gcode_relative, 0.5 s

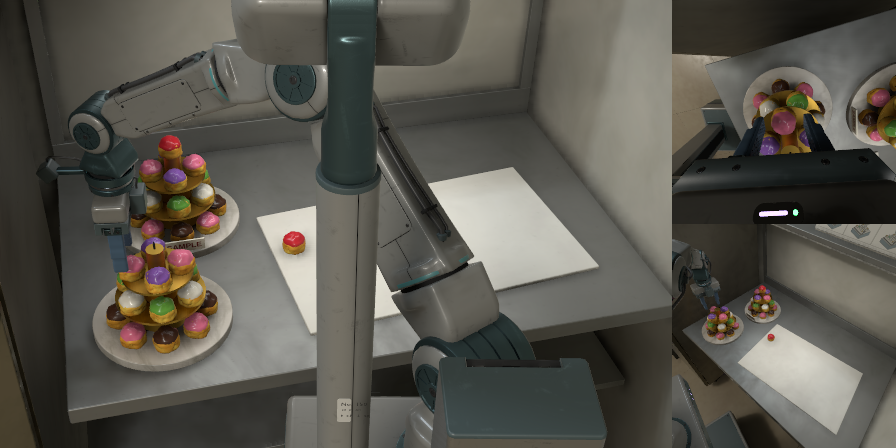R 407 476 153, 0 0 -100, 100 8 0, 52. Camera -719 163 1068, 79 0 -61, 0 -100 1

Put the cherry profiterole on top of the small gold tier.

G91 G1 X45.9 Y-58.2 Z32.1
